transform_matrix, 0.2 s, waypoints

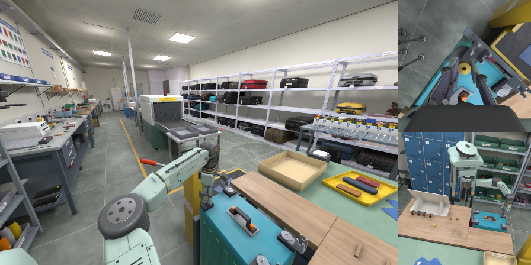R 679 342 51, 0 0 -100, 95 32 0, 25. Base. Head 37 17. Camera 230 57 535, 76 58 -29, 61 -80 0
matrix: -0.318 0.948 -0.001 0.679 0.948 0.318 0.001 0.342 0.001 0.000 -1.000 0.051; gripper: 0.025
base: 0.000 0.000 0.000
head: 0.650 0.293

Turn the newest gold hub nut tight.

matrix: 0.529 0.848 -0.001 0.679 0.848 -0.529 0.001 0.343 0.000 -0.001 -1.000 0.052; gripper: 0.035
